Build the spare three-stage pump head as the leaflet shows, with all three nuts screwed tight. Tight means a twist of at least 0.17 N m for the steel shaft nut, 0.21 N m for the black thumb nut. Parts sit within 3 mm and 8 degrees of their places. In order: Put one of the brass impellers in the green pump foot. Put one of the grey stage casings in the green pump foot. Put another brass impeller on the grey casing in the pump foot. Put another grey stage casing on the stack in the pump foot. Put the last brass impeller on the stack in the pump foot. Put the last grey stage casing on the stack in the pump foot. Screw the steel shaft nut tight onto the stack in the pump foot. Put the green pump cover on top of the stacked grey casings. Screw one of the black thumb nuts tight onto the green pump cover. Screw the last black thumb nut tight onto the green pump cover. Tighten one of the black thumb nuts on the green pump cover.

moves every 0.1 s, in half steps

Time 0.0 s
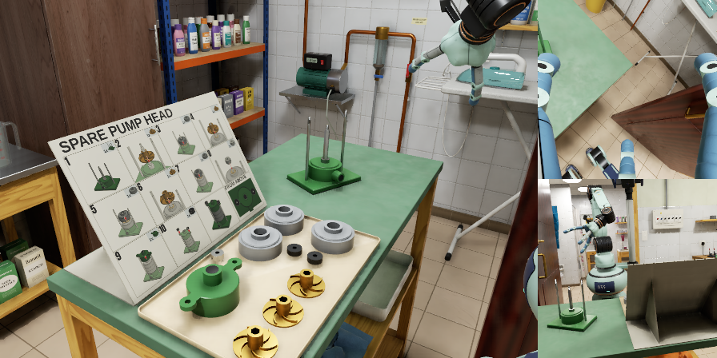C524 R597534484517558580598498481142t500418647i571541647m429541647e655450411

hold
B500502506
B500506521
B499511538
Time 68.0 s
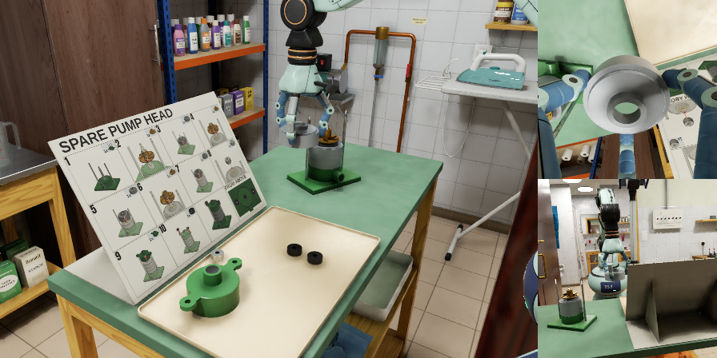C524 R517567483499600500401499484083t500450647i542524647m456524647e585475438

R543460587500510498500
R543462589500510498500
R543466589500508500500
R545472591502508500500i485493498m516493498
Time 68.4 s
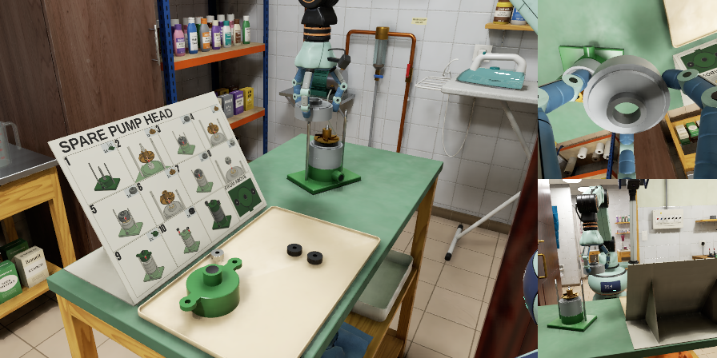C524 R527559502500600499400500491083t500450647i542524647m456524647e589476446

R547480593502506500500
R545492591500506498500
R534520570500504498500
R523546547502502500500
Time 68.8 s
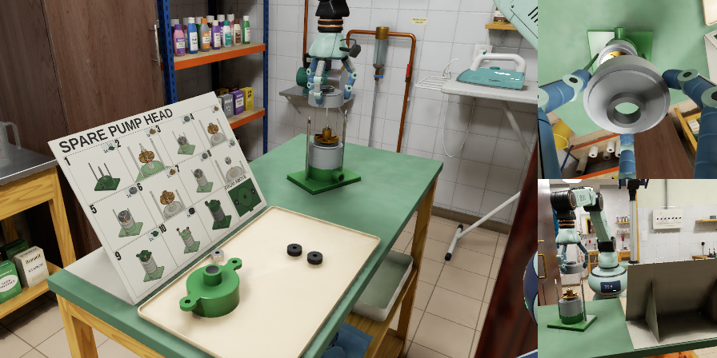C524 R536557520500600499400500495083t500450646i542524647m457525647e591482456

R511558523
R504556506
R500534498
R500510498
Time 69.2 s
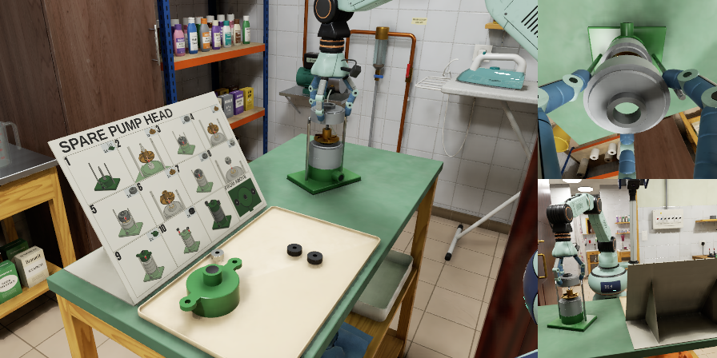C524 R538569524500600500400500496083t500450646i543524647m457525647e590485458

hold
hold
R500504500
R500512500
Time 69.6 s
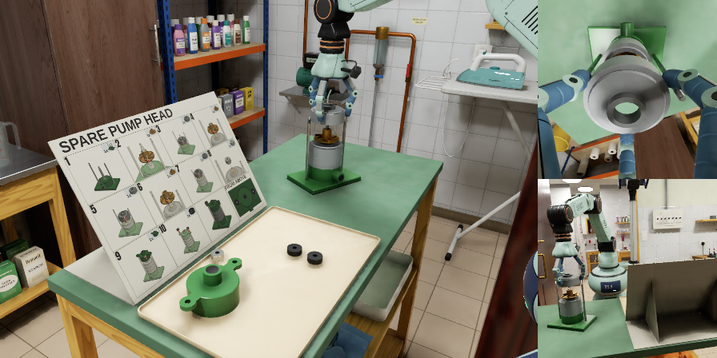C524 R538569524500600500400500496083t500450646i543524647m457525647e590485458

R502522500
R502532498
R502544498
R500550500
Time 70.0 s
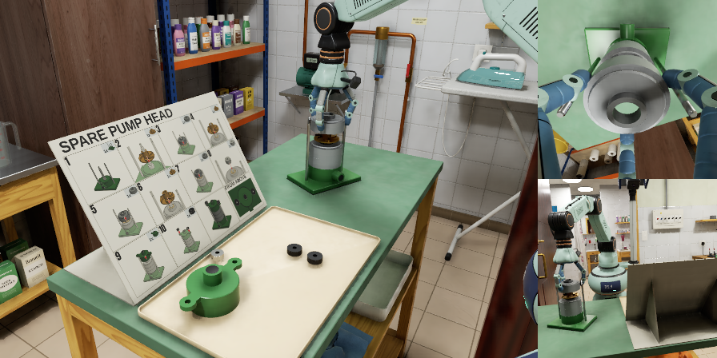C524 R538576524500600500400500496083t500450646i543524647m457525647e589487459

R500538500
R500524500
R500518500i484494498
R500516498
